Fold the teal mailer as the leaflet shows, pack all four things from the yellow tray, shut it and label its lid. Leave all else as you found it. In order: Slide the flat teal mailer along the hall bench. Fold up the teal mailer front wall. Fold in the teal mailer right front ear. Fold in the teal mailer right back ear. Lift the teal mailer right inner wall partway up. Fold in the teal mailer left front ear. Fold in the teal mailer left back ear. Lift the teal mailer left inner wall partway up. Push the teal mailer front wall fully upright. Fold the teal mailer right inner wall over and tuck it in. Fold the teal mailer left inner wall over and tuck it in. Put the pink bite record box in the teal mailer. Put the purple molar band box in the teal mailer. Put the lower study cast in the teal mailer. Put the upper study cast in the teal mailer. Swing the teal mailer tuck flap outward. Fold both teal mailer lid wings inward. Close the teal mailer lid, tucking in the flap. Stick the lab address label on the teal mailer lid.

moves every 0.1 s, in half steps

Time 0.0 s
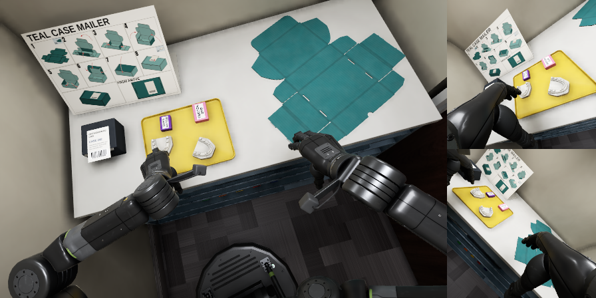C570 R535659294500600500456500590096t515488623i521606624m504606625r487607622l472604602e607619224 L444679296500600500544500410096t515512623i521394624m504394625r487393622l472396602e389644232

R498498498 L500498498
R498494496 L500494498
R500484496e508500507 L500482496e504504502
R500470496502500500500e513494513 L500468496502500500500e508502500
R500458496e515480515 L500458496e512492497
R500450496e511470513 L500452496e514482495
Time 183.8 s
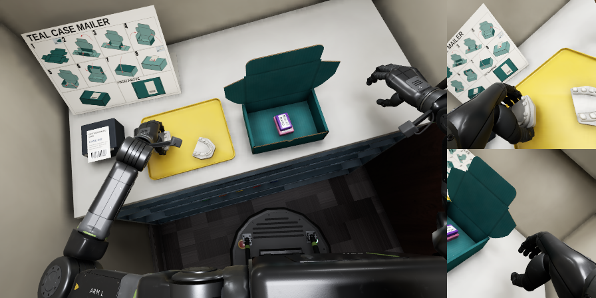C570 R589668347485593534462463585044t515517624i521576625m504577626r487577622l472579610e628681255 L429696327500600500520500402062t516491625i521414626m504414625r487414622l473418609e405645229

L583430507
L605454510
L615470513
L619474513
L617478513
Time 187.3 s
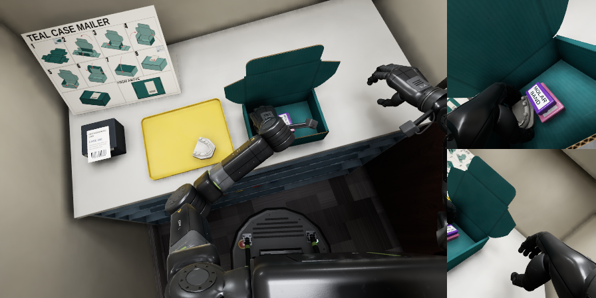C570 R589668347484593534462463585044t515517624i521576625m504577626r487577622l472579610e628681255 L517706340500600500519500402063t515492625i521414626m504414625r488414622l473418609e458676271

L500498498t500501500i500498500m500498500r500498500l500498500
Lt500501500i500498500m500498500r500497500l500497500
Lt500502500i500497500m500497500r500497500
Lt500503500i500497500m500497500r500497500l500497500
Lt500503500i500498500m500498500l501497500
Ll500497500
Ll500498500
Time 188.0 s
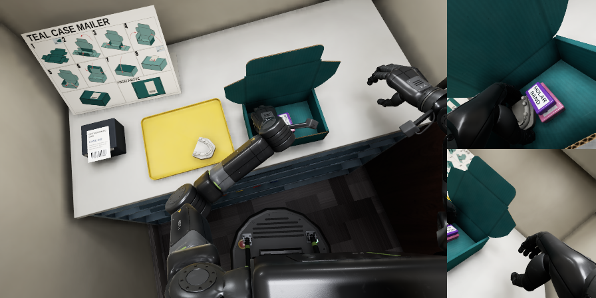C570 R589668347484593534462463585044t515517624i521576625m504577626r487577622l472579610e628681255 L517706340500600500519500402071t515496625i521410626m504410625r488410622l473411609e458676271

Ll499497499
hold
hold
L498468498
L498434498
L496406498
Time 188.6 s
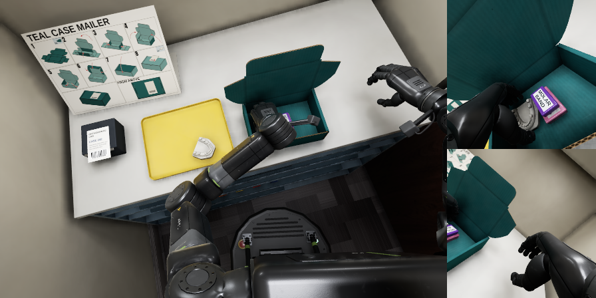C570 R589668347484593534462463585044t515517624i521576625m504577626r487577622l472579610e628681255 L517698340500600500519500402071t515496625i521410626m504410625r488410622l473411609e458675273

L488396497500502500500t500502500i500498500m500498500r500497500l499495498e496470536
L467414490500508500500e471470522
L445438485500516500500t500503500i500497500m500497500r500497500l500494498
L431468478498524500500t500504500i500497500m500496500r500497500l500494498
L422482477500530500500i500497500
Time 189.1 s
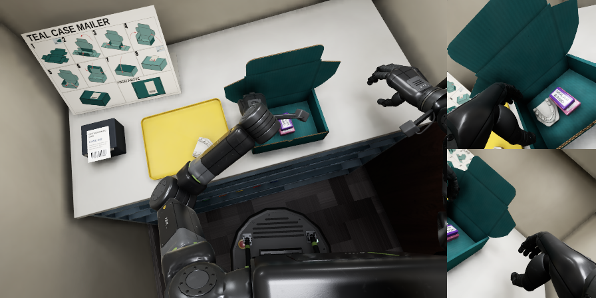C570 R589668347484593534462463585044t515517624i521576625m504577626r487577622l472579610e628681255 L506682337500600500507500400080t515500625i521406626m504406625r488406622l473405607e449669275

L414490471500532500500t500504500i500496500m500496500r500496500l499496498
L406492470500534500500t500503500
L400500466500532500500i500498500m500498500
L394510466500528500500r500499500
L394524466500522500500
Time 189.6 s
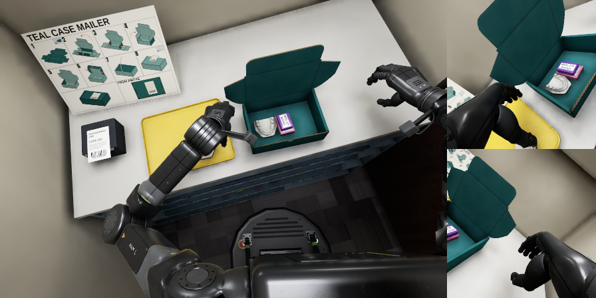C570 R589668347484593534462463585044t515517624i521576625m504577626r487577622l472579610e628681255 L481683330500600500480500402087t515504625i521403626m504403625r487402622l472402605e424662258

L398538468500520498500
L406550470498516498500
L414554473498512500500
L447536483
L480514493
